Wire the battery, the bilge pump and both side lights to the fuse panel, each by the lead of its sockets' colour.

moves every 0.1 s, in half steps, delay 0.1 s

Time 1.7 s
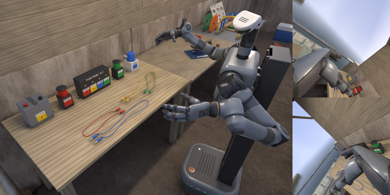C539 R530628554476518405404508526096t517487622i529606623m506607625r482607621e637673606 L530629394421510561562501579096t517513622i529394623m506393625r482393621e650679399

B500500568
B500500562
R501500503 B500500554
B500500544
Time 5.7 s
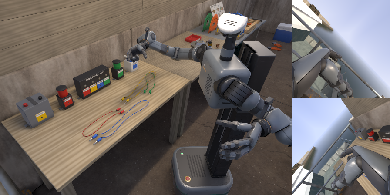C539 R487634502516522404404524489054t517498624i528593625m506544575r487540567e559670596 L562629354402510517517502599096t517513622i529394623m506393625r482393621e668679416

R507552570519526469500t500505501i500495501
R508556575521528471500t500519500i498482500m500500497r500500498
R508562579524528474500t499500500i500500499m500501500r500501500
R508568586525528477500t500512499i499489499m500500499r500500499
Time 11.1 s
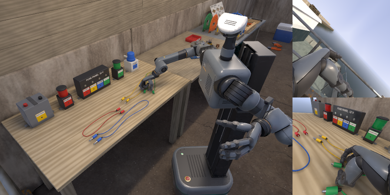C539 R499728554492591460404504529010t518527606i525563607m506544574r487540566e604666608 L562629354402510517517502599096t517513622i529394623m506393625r482393621e668679416

R498508495r500500501
R496510494m500500501
R496510494
R496512494
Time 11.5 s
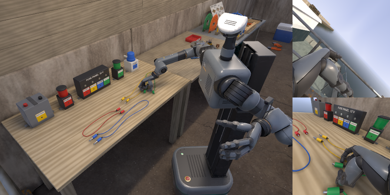C539 R499729553492591460404504529013t517526607i526567609m506544575r487540567e603668608 L562629354402510517517501599096t517513622i529394623m506393625r482393621e668679416

R496510494
R495508496
R497508497
hold
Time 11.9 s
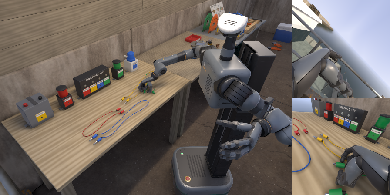C539 R498731552492591460404504529013t517526607i526567609m506544575r487540567e602670607 L562629354402510517517502599096t517513622i529394623m506393625r482393621e668679416

hold
R498506499t500500501
hold
hold
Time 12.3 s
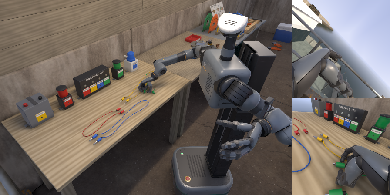C539 R498731552492591460404504529012t518526607i526567609m506544575r487540567e602670607 L562629354402510517517502599096t517513622i529394623m506393625r482393621e668679416

Rt499500501
Rt499500502
R501508498
Rt500502501i500498500
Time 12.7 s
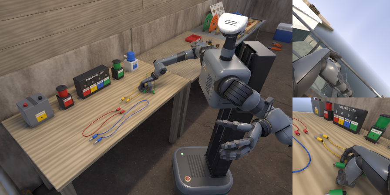C539 R498731552492591460404504529012t517526607i526567609m506544575r487540567e602670607 L562629354402510517517501599096t517513622i529394623m506393625r482393621e668679416

R500510500t500504500i500495500
hold
Ri500495500
Ri500495500
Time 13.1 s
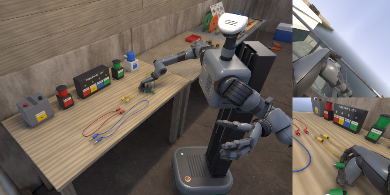C539 R498731552492591460404504529008t518528607i525563609m506544575r487540567e602670607 L562629354402509517517501599096t517513622i529394623m506393625r482393621e668679416

Ri500501500
Rt499503501
hold
Rt499504501
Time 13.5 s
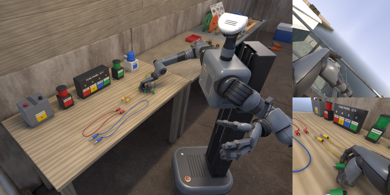C539 R498731552492591460404504529006t518530607i525562609m506544575r487540567e602670607 L563629354402509517517501599096t517513622i529394623m506393625r482393621e668679416

hold
Rt499503501
Rt499503501
hold
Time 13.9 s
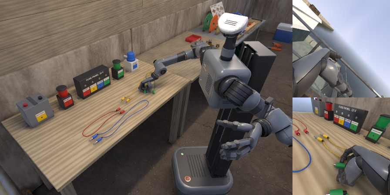C539 R498731552492591460404504529005t518532607i525563609m506544575r487540567e602670607 L563629354402509517517501599096t517513622i529394623m506393625r482393621e668679416

hold
Rt499499500i500499499
Rt500502499i500495498m500500498r500500498
Rt500506498i499492497m500500497r500500497
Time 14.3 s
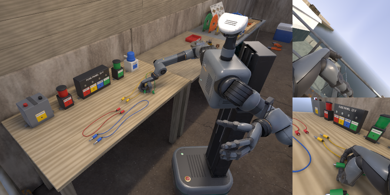C539 R498731552492591460404504529004t518533607i525563608m506544575r487540567e602670607 L562629354402509517517501599096t517513622i529394623m506393625r482393621e668679416

R499510502t500507497i499492496m500500497r500500497
Rt500508497m500500497r500500497
Rt500508498i499494497m500500497r500500497
Rm500500497r500500497
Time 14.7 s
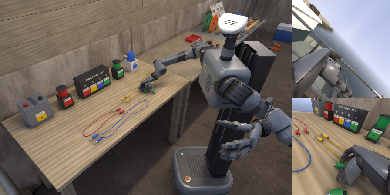C539 R498731552492591460404504529002t518533606i525560607m506544571r487541563e602670607 L562629353402510517517501599096t517513622i529394623m506393625r482393621e668679416

Rm500500497r500500497
Rm500500497r500500497
hold
Ri499493497m500500497r500501498
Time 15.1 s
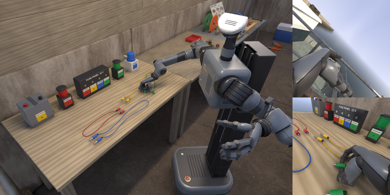C539 R498731552492591460404504529002t518534606i525560608m506544567r487541559e602670607 L562629354402510517517501599096t517513622i529394623m506393625r482393621e668679416

hold
R499508502t501510497i499491496m500501498r500501499
R496498505501502498500t502515494i499487493r500501499
R493486508499508497500i499486492m500501499r500501499
R490478509494518498500t502516493i499485492
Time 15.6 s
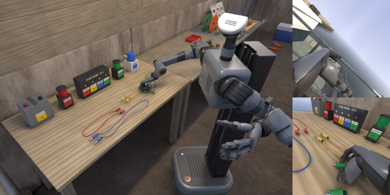C539 R498731552492591460405505529001t518534606i525560608m506545564r487542558e601670607 L562629354402510517517501599096t517513622i529394623m506393625r482393621e668679416

R490478511491528497500t502511496i499489495m500500499r500501499
R487478512487536495500t502506498i499493497m500500499
R483476517483544494500i500494497
R479478522484548492500
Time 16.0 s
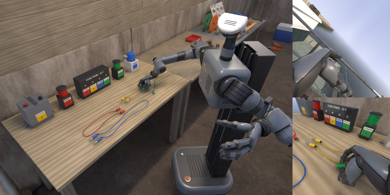C539 R495726555486589456412509547001t515535607i525559608m506545563r486543556e602672606 L562629354402510517517501599096t517513622i529394623m506393625r482393621e668679416

R477482524484548492500t503508497i500493496e486532485
R477486524485546495500t502509496i499491495e483534483
R477488524486546493500t503511495i499489494e478530484
R475488523484548492500t503513494i499488494
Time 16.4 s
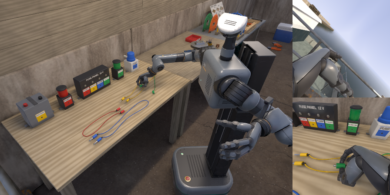C539 R490722559474584452434521572001t516534607i525560608m506545563r486543556e600678603 L562629354402510517517502599096t517513622i529394623m506393625r482393621e668679416

R475490523484548492500t503511495i499490495
R475494523486546493500t503512494i499489494
R475496523486546493500t504514493i499487492
R475496523484548492500t504516492i499486491
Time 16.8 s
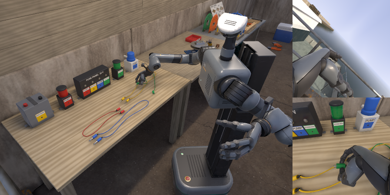C539 R484720565462580454464533587001t515535606i525559608m506545563r486543556e593683600 L562629354402510517517502599096t517513622i529394623m506393625r482393621e668679416

R475498523484548492500e461524478
R473498522486546493500i499485492e460522475
R472500524486546493500e457518477
R473500522484548492500e457504485
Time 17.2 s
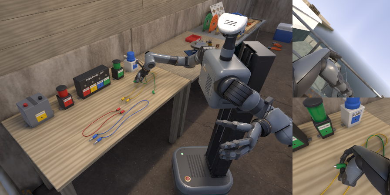C539 R478719570451577460498545589000t514536606i525559608m506545563r486543556e585688595 L562629354402510517517502599096t517513622i529394623m506393625r482393621e668679416

R475502523484548492500e455486497
R473500522486546493500e454472505
R472502524486548493500e453470507
R472504524483548494500e456476499
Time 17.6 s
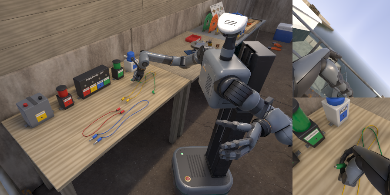C539 R472719575443576470531555578000t514536606i525559608m506545563r486543556e575686594 L562629354402510517517502599096t517513622i529394623m506393625r482393621e668679416

R475504523483546494500e457478496
R476506521486544493500e458482492
R478508520487540494500e462490487
R480508514489534496500e470490489
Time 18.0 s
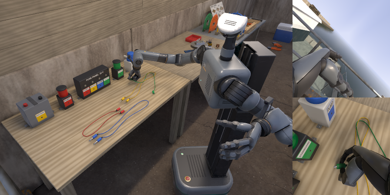C539 R466720581438576482557560556000t514536606i525559608m506545563r486543556e565681593 L562629354402510517517502599096t517513622i529394623m506393625r482393621e668679416

R486506510491526497500t505514494i499486493e477486494
R490504509494520498500t504509496i499490495e482490496
R494504506496514499500t504507498i499493497
hold
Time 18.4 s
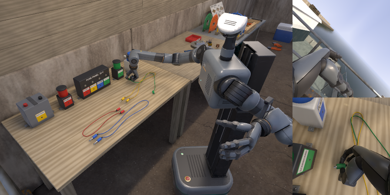C539 R463722584437577490569562538000t514535606i525559609m506545563r486543556e560679591 L562629354402510517517502599096t517513622i529394623m506393625r482393621e668679416

hold
R500500500i499492496
hold
hold
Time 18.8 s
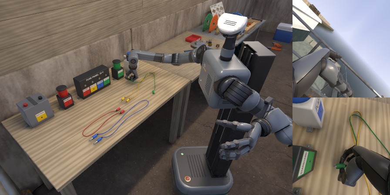C539 R462722584437577491570562535001t515534607i525559609m506545563r486543556e560679591 L562629354402510517517502599096t517513622i529394623m506393625r482393621e668679416

R499500502498500499500
R490498509497504497500t503510496i499491495
R480496521496510494500
R473496529494514494500
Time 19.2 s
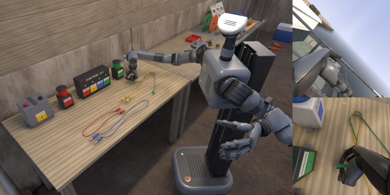C539 R462722585437577491571562534001t515534607i525559609m506545563r486543556e558678590 L562629354402510517517502599096t517513622i529394623m506393625r482393621e668679416

R470496532494516494500
R471496530494512494500
R474496525498508495500t504512495i499489494
R479498522499504497500t504511495i499490494
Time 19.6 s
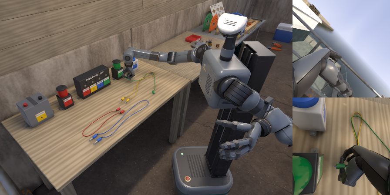C539 R455722591441580493577559523001t515535607i525559609m506545563r486543556e550674586 L562629354402510517517502599096t517513622i529394623m506393625r482393621e668679416

R481498519t504509496i499491495
R485500514
R488500511
R490498509
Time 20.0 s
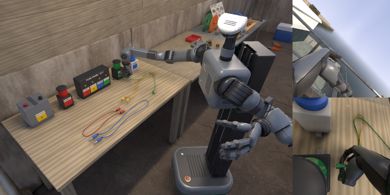C539 R451721595442581493578558522001t515535607i525559609m506545563r486543556e545670584 L562629354402510517517502599096t517513622i529394623m506393625r482393621e668679416

R491498507
R494498506
R494498504500502500500
R494496506t503510495i499490494
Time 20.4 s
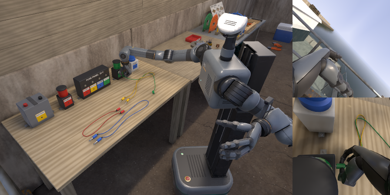C539 R449721597442581493578558522001t515535607i525559609m506545563r486543556e543669583 L562629354402510517517501599096t517513622i529394623m506393625r482393621e668679416

R491496507498504499500t504512494i499488493
R488498511499506497500t505514493i499486492
R485498512499506497500t505516492i499484491
R483498513499506497500t506517492i499483490
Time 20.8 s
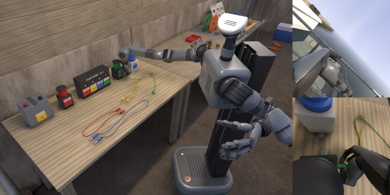C539 R448721598443582494580557519000t514536606i525559609m506545563r486543556e541666581 L562629354402510517517501599096t517513622i529394623m506393625r482393621e668679416

R482498515497506497500t507518490i499481488
R482498515
R482496515t508517491
R482496515
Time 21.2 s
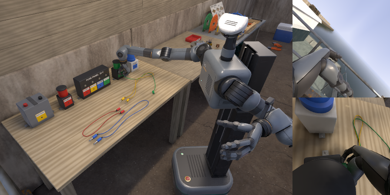C539 R447721599444583495582556514000t511539605i525560609m506545563r486543556e536662577 L563629353402509517517501599096t517513622i529394623m506393625r482393621e668679416

hold
hold
hold
R497500503
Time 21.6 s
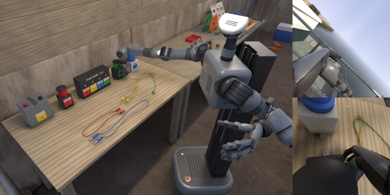C539 R446721600444583495582556514000t509541605i525560609m506545563r486543556e535661577 L563629353402509517517501599096t517513622i529394623m506393625r482393621e668679416

R505500498t510514492
R503500497t508509495i499485491m500499503r500499502
R503500497t506499500i500496497m500498507r500499505
Rt504491502i500504500m500501508r500497507
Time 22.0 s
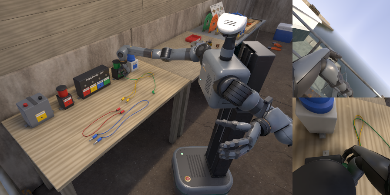C539 R447721599444583495581556515000t510538605i525559609m506544565r486543557e538663579 L562629354402510517517502599096t517513622i529394623m506393625r482393621e668679416

Rt504491502i500505500m500500509r500499506
Rt506490502i500505500r500499505
Rt507491502m500500503r500500504
Rt508490502i500501500m500500502
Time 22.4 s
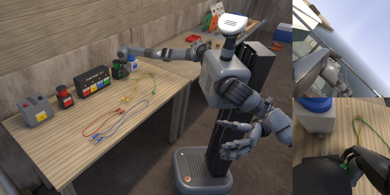C539 R448721598444583495581556515004t514533606i526565609m506544574r487541565e538664579 L562629354402509517517501599096t517513622i529394623m506393625r482393621e668679416

Rt508490503i500499500
R493498508 L495500502
Rt507489504
hold
Rt508488503
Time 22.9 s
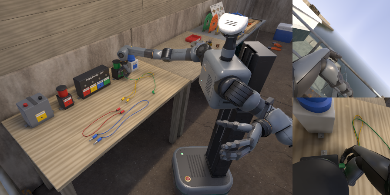C539 R448721598444583495581556516005t516532606i526564609m506544575r487541567e539665580 L562629353402509517517501599096t517513622i529394623m506393625r482393621e668679416

R493498508t508488503
R500496500t509487503
R511494493
R525490483499498502500
